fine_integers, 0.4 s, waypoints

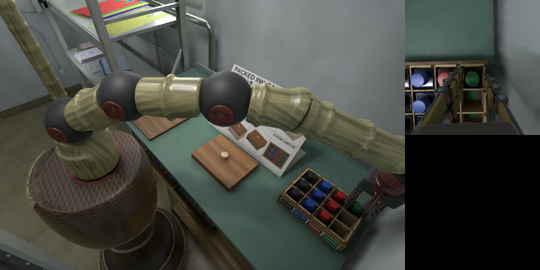R 784 -433 83, 20 7 -98, 35 -94 0, 38. Base. Camera 231 -543 715, 23 66 -72, 94 -35 -2
78402,-43254,8312,-30391,-5525,-3353,3779,0,0,0

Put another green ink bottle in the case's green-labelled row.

78064,-42744,10882,-30394,-5525,-3361,3780,1,0,0
